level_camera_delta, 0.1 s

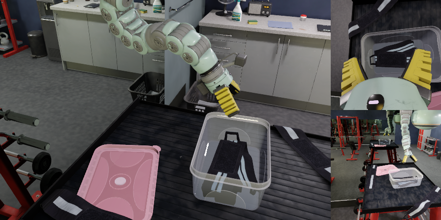R 193 420 729, 62 78 -14, -22 0 -98, 83. Camera 628, 0 52 85, 100 0 0

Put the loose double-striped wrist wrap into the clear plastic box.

R492481500499500496505
